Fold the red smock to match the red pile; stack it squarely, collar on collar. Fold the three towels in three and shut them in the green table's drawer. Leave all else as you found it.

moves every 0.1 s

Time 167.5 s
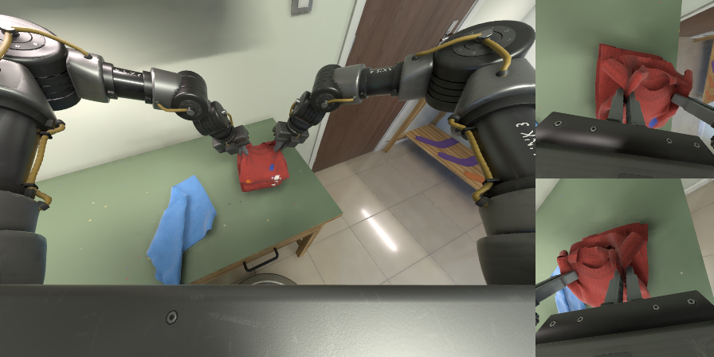C554 R508624373462591518591533524008e582534329 L477624368529591529594467507007e406532326 E500554

R500502502501500500500 L500502502501500500500
hold
hold
hold
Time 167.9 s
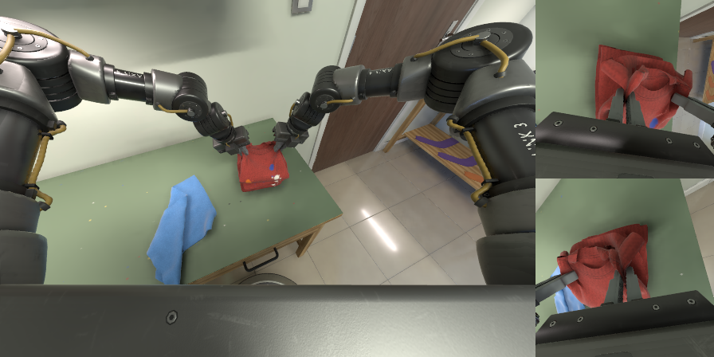C554 R508625373462591518591533524008e582535329 L477625368530591530594467507007e406532327 E500554

hold
hold
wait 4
R500503504501499500500 L499503503501499500500
R499507508502498500500 L499507506502499501500
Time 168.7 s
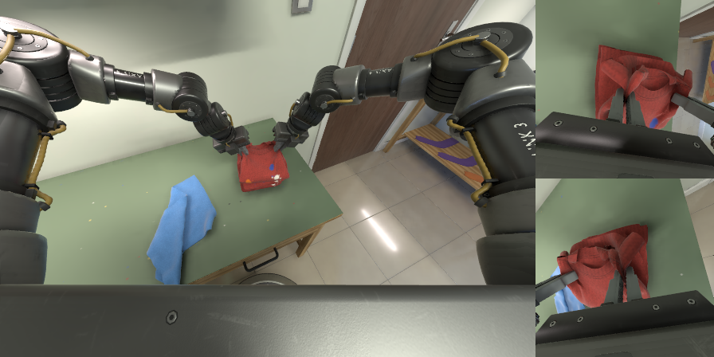C554 R508625374462591518591533524008e581535329 L477625369530591530594467507007e406533327 E500554

R499510509503498500500 L498510508502498501500
R498510508 L498510507502498501500
R500510506501499500500 L498510504500498500500
R499510503499499500500 L499511502498499499500
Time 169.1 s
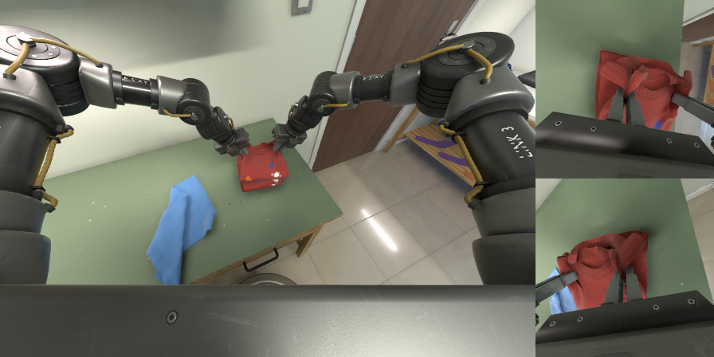C554 R507629377462590520591533527008e580538330 L477629371528590533594467508007e407535327 E500554

R500511501497499500500 L499512500497499499500e503507502
R500512499496499499500 L499512499496499499500
R501512499495499499500 L500512498495500499500
R501511498494500499500 L500511498493500499500
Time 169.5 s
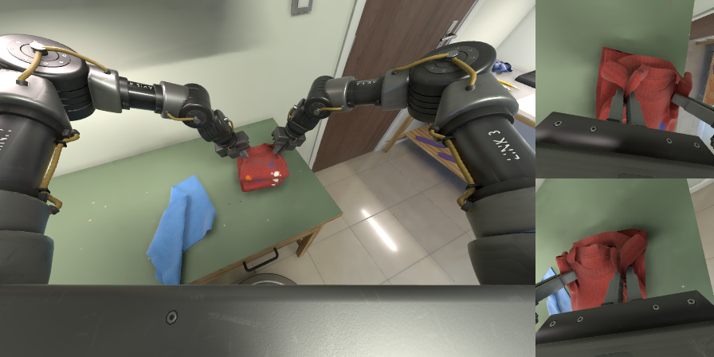C554 R507633377462591515591533526008e577541331 L477633371530591528594466510007e408538328 E500554

R502511498493500498500 L500511497492500499500
R502511498493500498500 L500510497493499499500
R501508498495499498500 L499508497495500500500
hold
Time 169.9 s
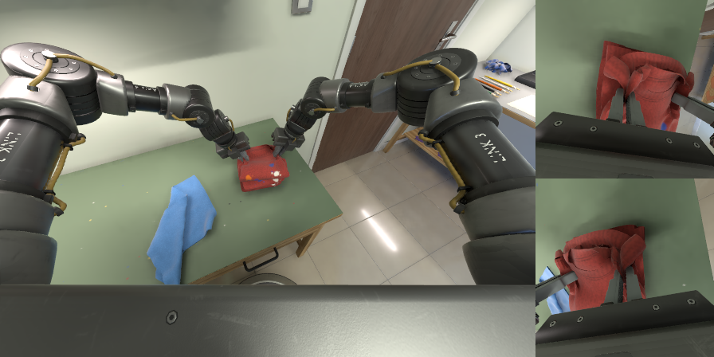C554 R508636377463593507591534523008e574544332 L477636371531593521593465514007e409541329 E500554

R502505499499500499500
hold
hold
hold
R503503499499499499505 L497504499499500501505
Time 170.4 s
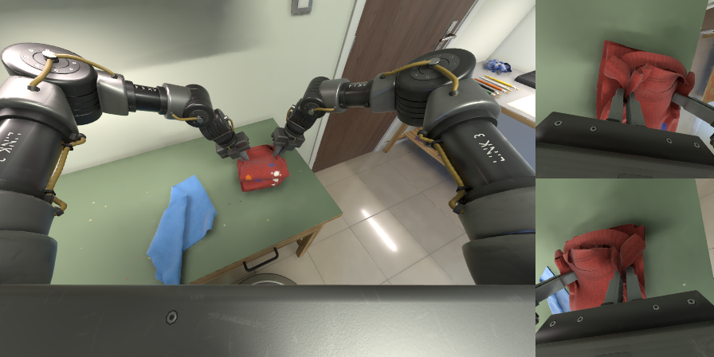C554 R508636377463593507591535523008e574544332 L477636371532593520593465513007e409541329 E500554

R504502499498500499513 L496502498498500501514
R505501500 L495501498
R505499501499500499516 L495499499498500500517
R505497501499500499500 L496497499
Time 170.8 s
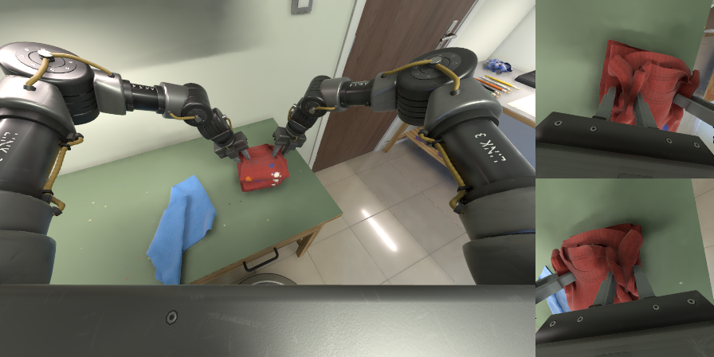C554 R509636377464593505591534522031e574543332 L475636370531593518593466514031e408540328 E500554

R505496501499500499511 L496496499499500500511
R504496501 L496496499499500500500
R505496501499500500500 L494497499498500500500
R508498501498500500500 L492498498
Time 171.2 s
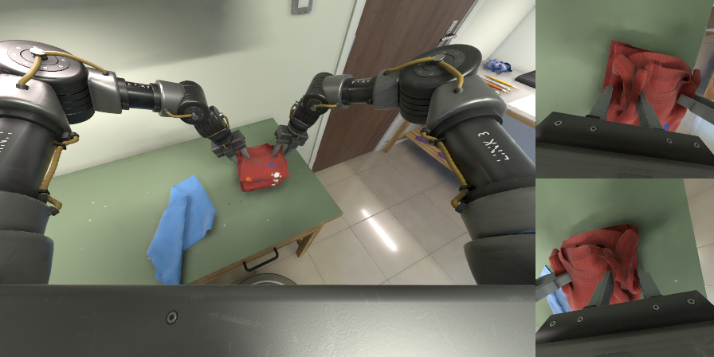C554 R511634377464593503592534522042e574542331 L473634370532593516593466515042e406540328 E500554

R511499502 L490499498499500500500
R512500502 L488500497499500500500
R513500502499500500500 L486501497
R514501502498500500500 L485501497498500500500
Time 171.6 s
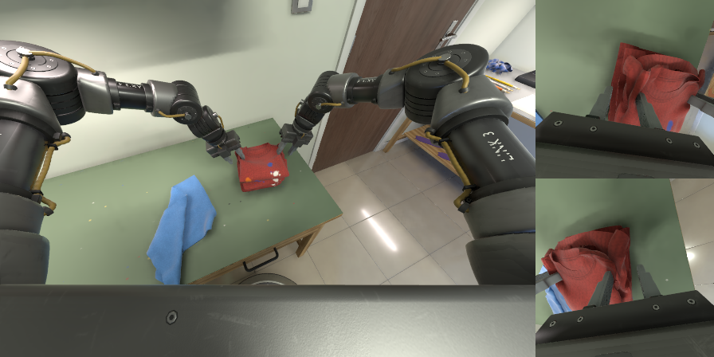C554 R516634378464593502591534521042e577542331 L468634369532594515593466515043e402539326 E500554

R515501503 L486501497
R515498503499500499500 L486497497
R514492503499500499500 L485492497499500499500
R514482502 L485482497e489485493
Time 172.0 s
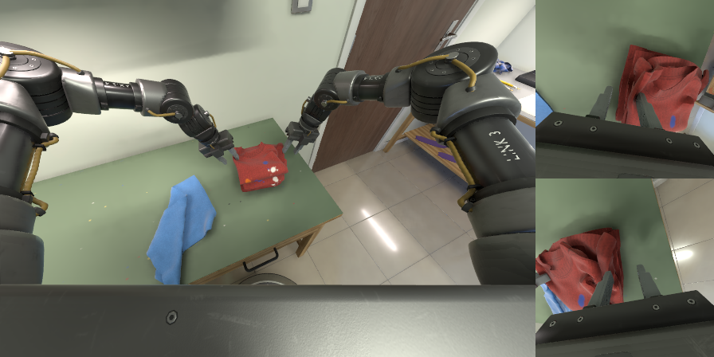C554 R522633379465594500592534520042e579541330 L463633368532594514593466516042e397538324 E500554

R513472502e508479496 L486472497
R510461502e508470494 L491461498
R507458501 L494458498
R503470500 L497470499
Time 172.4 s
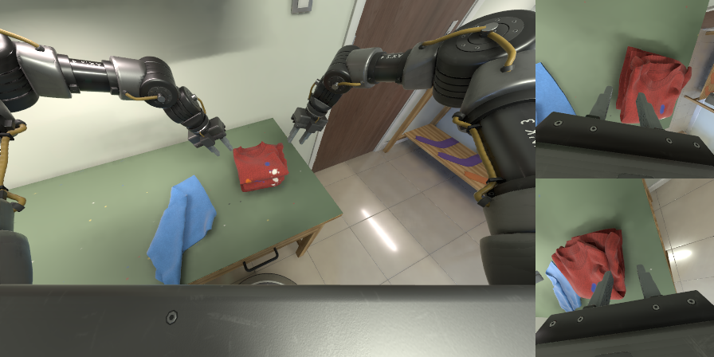C554 R525619380465594500592534520042e582532329 L459619367533594514592465516042e393529321 E500554

R501487500
hold
L501501501
hold
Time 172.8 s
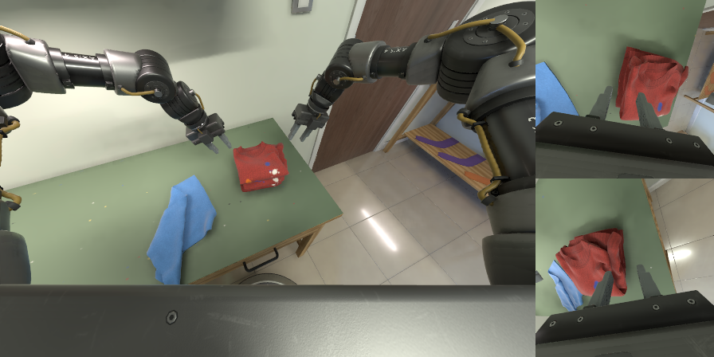C554 R525617380465594500592534520042e582529328 L459617367533594513593466516042e393527320 E500554

hold
hold
R499499499 L500500499
hold
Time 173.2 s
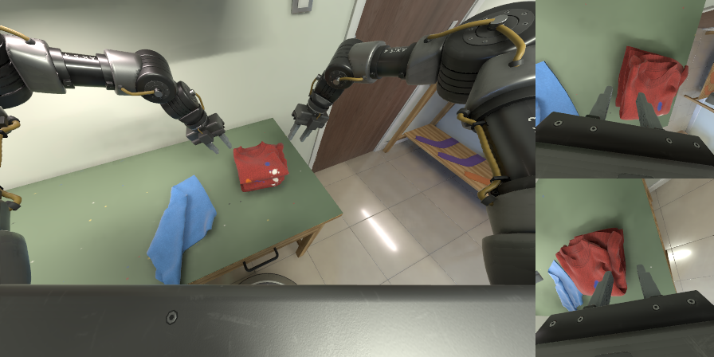C554 R525617380465594500592534520042e582530328 L459617367533594513593466516042e393527320 E500554

hold
hold
R485502497501500495496
R470505494502500491493 L500499500
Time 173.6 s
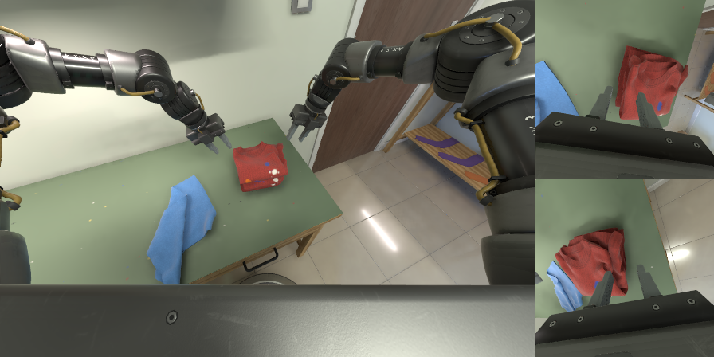C554 R522617379468595501593531521042e580529328 L459617367532594513593466516042e392527320 E500554

R459507492502501488500
R458507492502501487500
R459506491503501486500
R461506491503501487500
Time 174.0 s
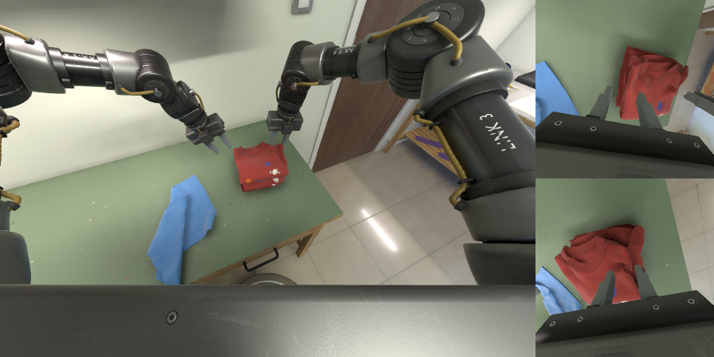C554 R506620376485599504597514520035e560528329 L459617367533594513592466516042e393527320 E500554

R460506492503501487500
R462507493502501488500
R474512495502501492500e457515493
R489518497e483519499
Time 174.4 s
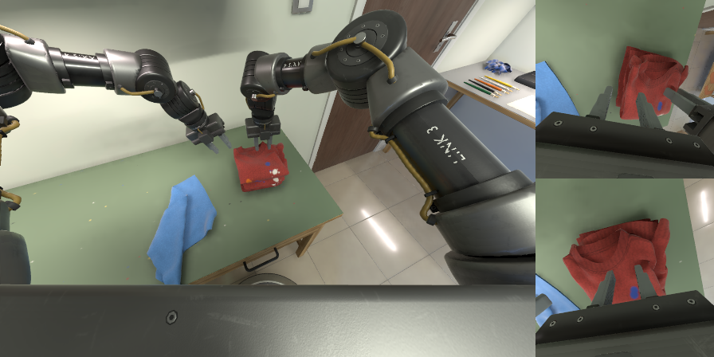C554 R494624374499600507598500519035e538531327 L460617367533594513592465516042e394527320 E500554

R500521500e498520503
R503522500e502521504
R501522500
R500521499
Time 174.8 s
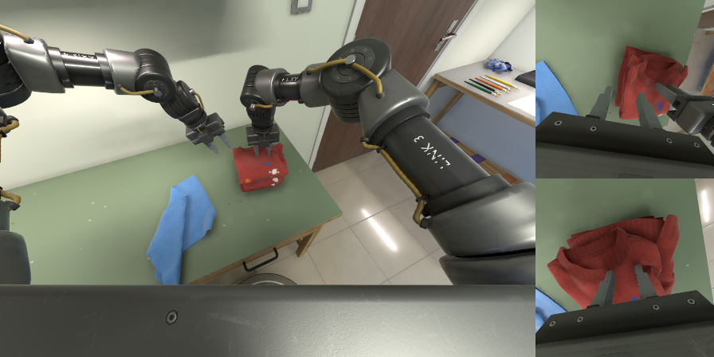C554 R494632374499600507598500519035e537539328 L459617367533594513593466516042e392527320 E500554

R502513501
R506506501
R508500502
R508500501
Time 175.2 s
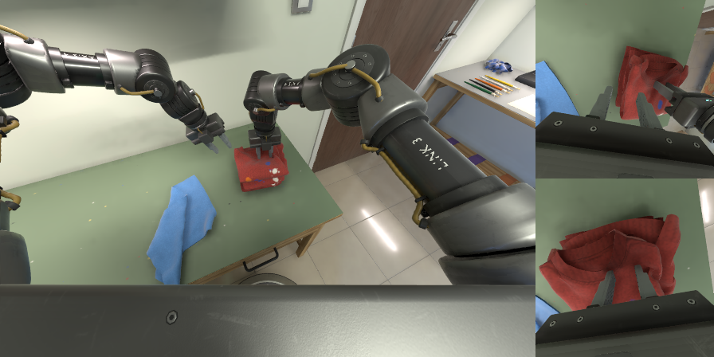C554 R496634374499600507598500519035e538542328 L459617367533594513593466516042e393527320 E500554

R508500501
R508500502
R508500502
R508500501
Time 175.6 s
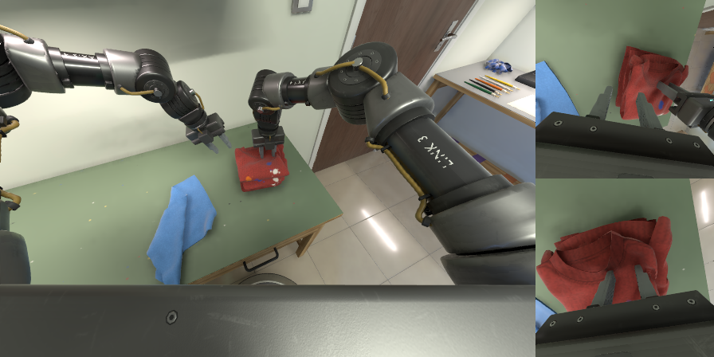C554 R499635375499600507598500519035e541541329 L459617367533594513592465516042e393527320 E500554

hold
hold
hold
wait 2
R501501501
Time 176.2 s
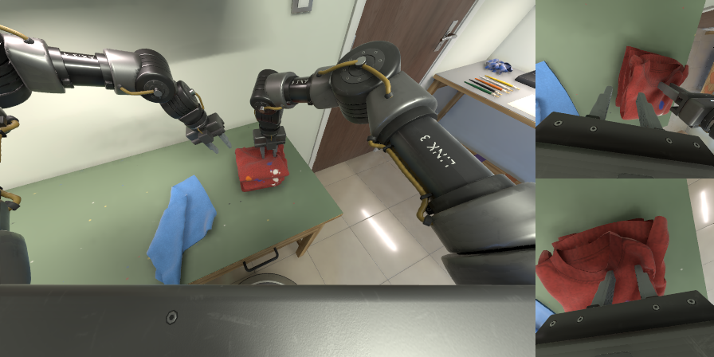C554 R500634375499600507598500519035e542541329 L459617367533594513592466516042e393527320 E500554

hold
hold
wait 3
R501492500
R501485500
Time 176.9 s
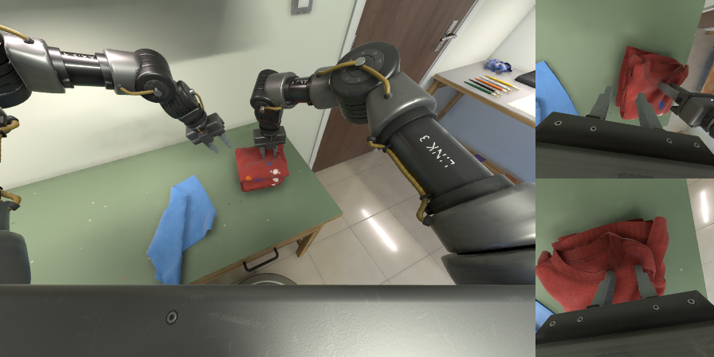C554 R500634375499600507598500519035e542541329 L459617367533594513592466516042e393527320 E500554

R500480501
R502480500
R512479503498500504500
R524479506496501509500
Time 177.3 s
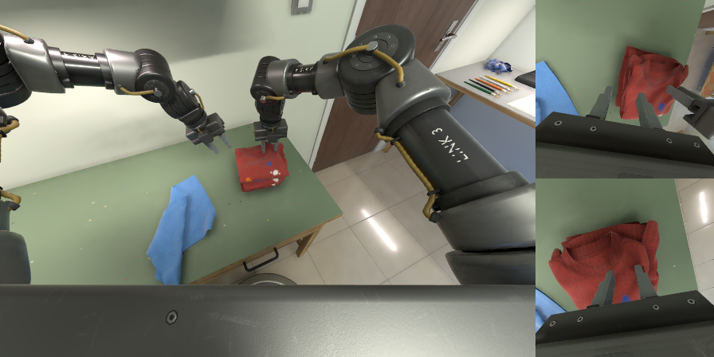C554 R502626375497600506598501519035e545535329 L459617367533594513592465516042e393527320 E500554

R533479509495502511500
R535479509495502512500
R535478508496501512500
R531479508496501511500
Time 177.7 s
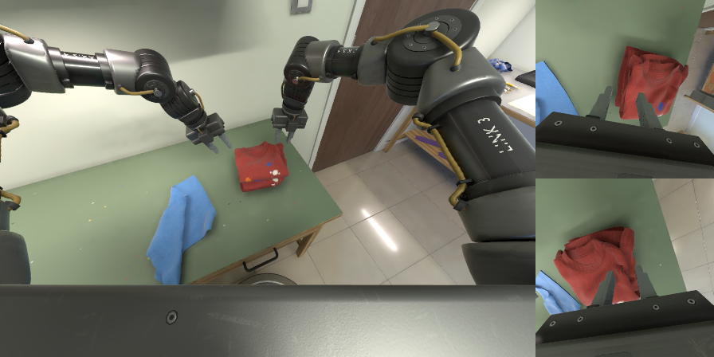C554 R514618379482598501597518516035e564531330 L459617367533594513593466516042e392527320 E500554

R520486505497501507500
R509495502
hold
hold
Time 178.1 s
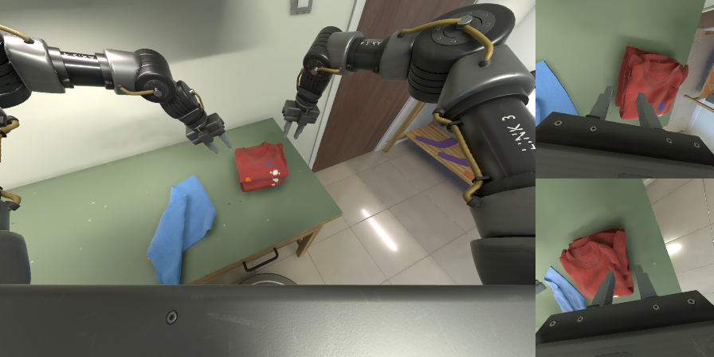C554 R520614380476597498596524515035e571530330 L459617367533594513593466516042e393527320 E500554

hold
B500500498
B500500492
B500500483
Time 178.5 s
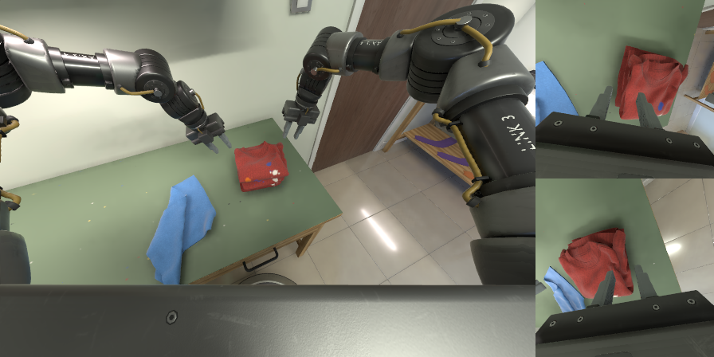C554 R520615380476597498596524515035e571530330 L459617367533594513592465516042e393527320 E500554

B500500474
R502500500 L502500500 B500500465
B500500456
B500500448
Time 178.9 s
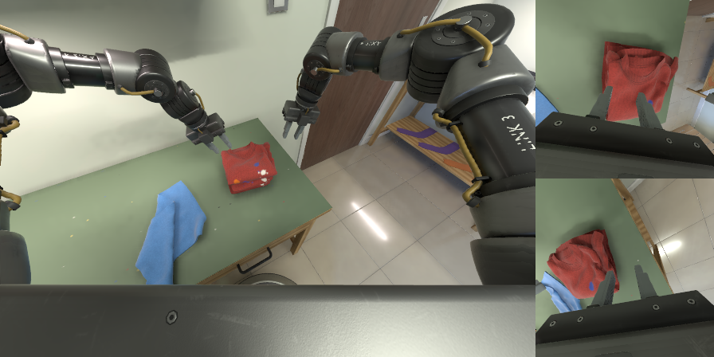C554 R520615380476597498596524515035e571530330 L459617367533594513592465516042e393527320 E500554

B500500441
R501499499 L501500500 B500500435
R502499499 B500500430
B500500425
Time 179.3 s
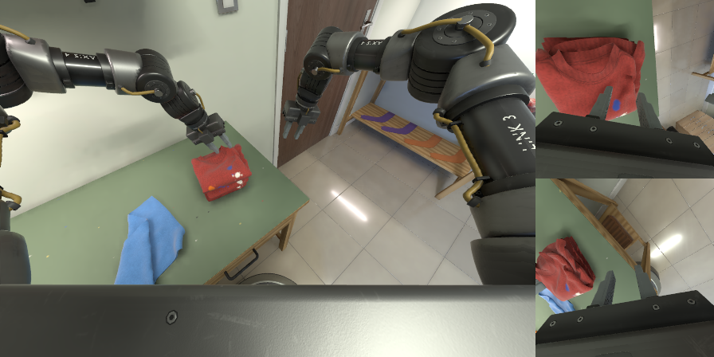C554 R520614380476597498596524515035e571530330 L460617367533594513592465516042e393527320 E500554

L502499499 B500500421
B500500417
L501499500500501501500 B500500417
B500500417
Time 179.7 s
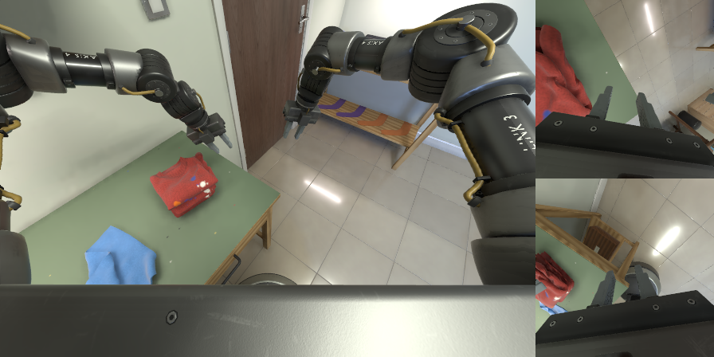C554 R520614380476597498596524515035e571530330 L460617367532594513593466516042e393527320 E500554

B500500416
L500500499 B500500417
B500500419
B500500423
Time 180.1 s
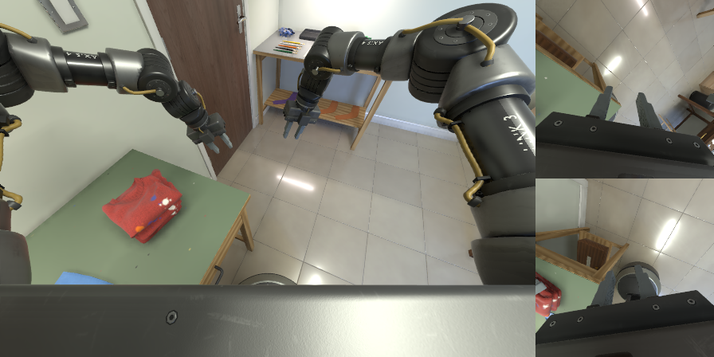C554 R520614380476597498596524515035e571530330 L460617367532594513593466515042e394527320 E500554

B500500427
B500500431
B500500438
R499500500 B500500446
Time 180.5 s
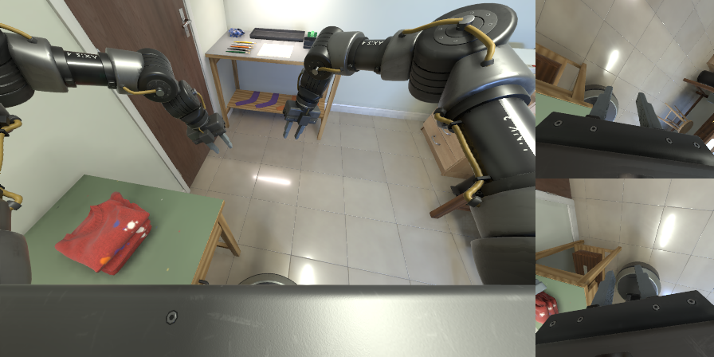C554 R520614380476597498596524515035e571530330 L460617367532594513593466515042e394527320 E500554

B500500453
L498500499 B500500462
B500500469
B500500478
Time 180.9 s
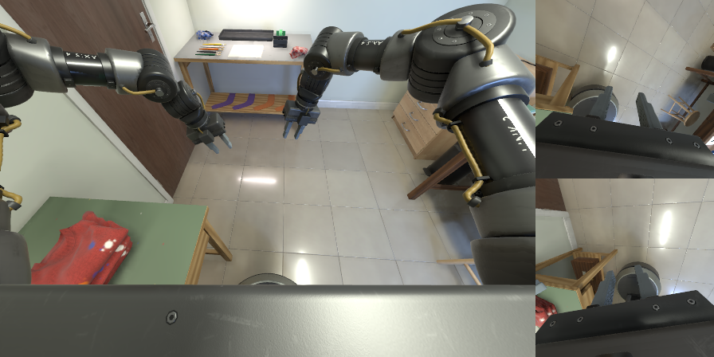C554 R520615380476597498596524515035e571530330 L459617367532594513593466515042e393527320 E500554

R499500500 L499499500 B500500487
R498500500 L498499500500499499500 B498500496
B492500500
B481500501
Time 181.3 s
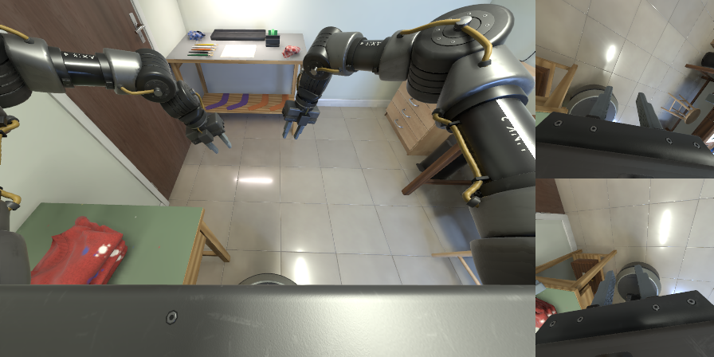C554 R520615380476597498596524515035e570530329 L459617366532594513593466516042e393527319 E500554

B469500500
B459500500
B451500500
R500498498 B443500500
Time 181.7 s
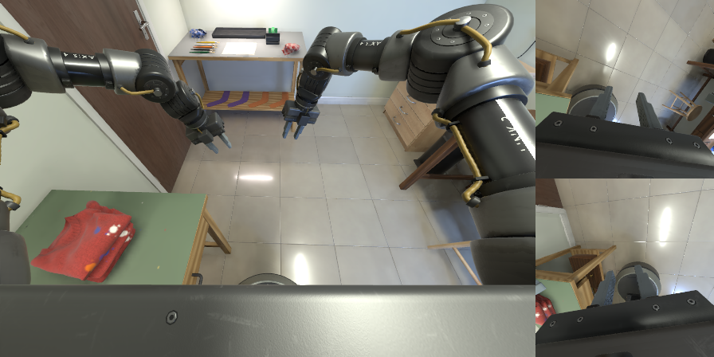C554 R520615380476597498596524515035e570530330 L459617367533594513593466516042e392527320 E500554

B438500500
B433500500
B432500500
B432500500
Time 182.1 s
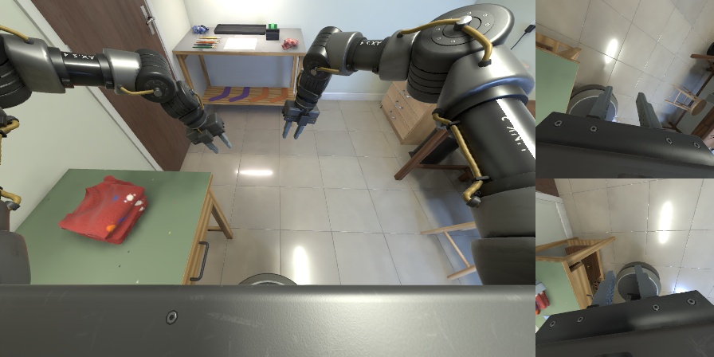C554 R520614380476597498596524515035e571530330 L459617367533594513592466516042e393527320 E500554

B435500500
B440500500
B447500500
B455500500
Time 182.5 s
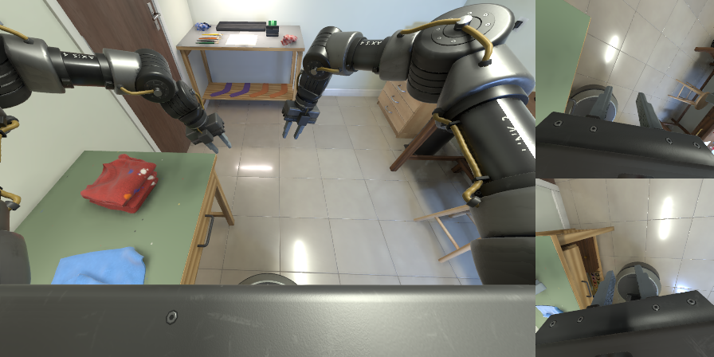C554 R520614380476597499596524515035e571530330 L459616367533594513592466516042e393527320 E500554

B465500500
B475500500
B486500500
L500502502 B494500504
